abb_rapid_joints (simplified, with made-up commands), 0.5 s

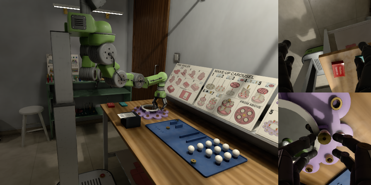R joints -24 33 34 27 142 115 -144, 602 34 65, 0 0 -100, 63 -77 0, 31, tips 19 -23 147, 18 23 146, -18 23 146, -18 -24 146. L joints 63 -19 87 46 118 150 -142, 270 564 151, 0 0 -100, 95 -31 0, 126, tips 18 74 147, 18 -74 147, -18 -74 147, -18 74 147. Torso joints 697. Base. Camera -130 -1120 539, 41 88 -25, 91 -42 4
T_ROB_R: MoveAbsJ [-23.8,33.4,33.8,27.0,141.6,115.4,-143.8], v10, fine, tool0;
T_ROB_R: g_MoveTo 30.7;
T_ROB_R: Set_thumb [18.6,-23.5,146.7];
T_ROB_R: Set_index [18.4,23.3,146.3];
T_ROB_R: Set_middle [-18.4,23.4,146.4];
T_ROB_R: Set_ring [-18.4,-23.6,146.4];
T_ROB_L: MoveAbsJ [62.7,-18.6,86.6,45.6,118.4,149.7,-142.4], v10, fine, tool0;
T_ROB_L: g_MoveTo 126.1;
T_ROB_L: Set_thumb [18.4,74.0,146.6];
T_ROB_L: Set_index [18.4,-74.1,146.5];
T_ROB_L: Set_middle [-18.4,-74.1,146.5];
T_ROB_L: Set_ring [-18.4,74.1,146.5];
Set_torso [697.3];
Set_base [0.0,0.0,0.0];

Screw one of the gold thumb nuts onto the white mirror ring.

T_ROB_R: MoveAbsJ [-23.4,34.6,34.1,24.4,142.3,114.1,-158.3], v30, fine, tool0;
T_ROB_R: g_MoveTo 7.8;
T_ROB_R: Set_thumb [18.6,-19.8,145.9];
T_ROB_R: Set_index [18.4,16.3,146.3];
T_ROB_R: Set_middle [-18.4,16.7,146.4];
T_ROB_R: Set_ring [-18.4,-15.0,146.4];
